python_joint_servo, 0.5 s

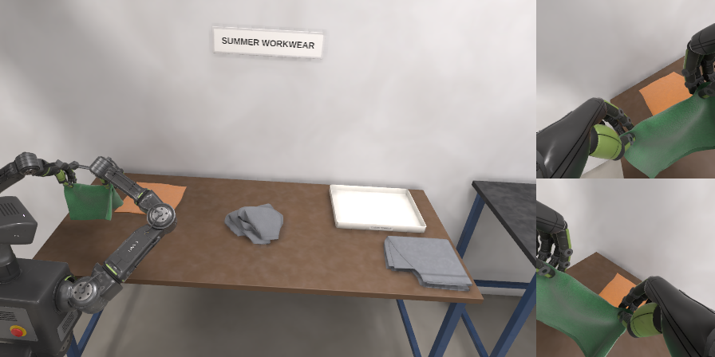R joints 119 35 -82 96 81 -78 61, 527 -79 269, 16 18 -97, 98 11 18, 0, tips 18 46 122, 21 61 126, 4 57 124, -12 53 122, -27 55 110. L joints 104 29 -61 98 66 -98 67, 519 75 267, 17 -17 -97, -99 -3 -17, 1, tips 20 -43 122, 25 -60 126, 4 -59 125, -13 -53 121, -27 -55 109. Torso joints 236. Base. Camera -759 -790 1154, 85 5 -52, 8 -100 5
right.servo_j([2.081, 0.612, -1.440, 1.682, 1.416, -1.368, 1.069])
right.gripper.move(0.000)
right.move_thumb(0.018, 0.046, 0.122)
right.move_index(0.021, 0.061, 0.126)
right.move_middle(0.004, 0.057, 0.124)
right.move_ring(-0.012, 0.053, 0.122)
right.move_little(-0.027, 0.055, 0.110)
left.servo_j([1.820, 0.501, -1.065, 1.717, 1.154, -1.714, 1.168])
left.gripper.move(0.001)
left.move_thumb(0.020, -0.043, 0.122)
left.move_index(0.025, -0.060, 0.126)
left.move_middle(0.004, -0.059, 0.125)
left.move_ring(-0.013, -0.053, 0.121)
left.move_little(-0.027, -0.055, 0.109)
torso.move(0.236)
base.move(0.000, 0.000, 0.000)

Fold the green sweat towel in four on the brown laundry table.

right.servo_j([2.104, 0.591, -1.428, 1.611, 1.428, -1.377, 1.027])
right.move_thumb(0.021, 0.077, 0.103)
right.move_index(0.020, 0.036, 0.115)
right.move_middle(0.005, 0.048, 0.120)
right.move_ring(-0.012, 0.052, 0.122)
left.servo_j([1.856, 0.466, -1.058, 1.634, 1.148, -1.707, 1.117])
left.gripper.move(0.000)
left.move_thumb(0.021, -0.077, 0.102)
left.move_index(0.019, -0.036, 0.115)
left.move_middle(0.004, -0.048, 0.120)
left.move_ring(-0.013, -0.052, 0.121)
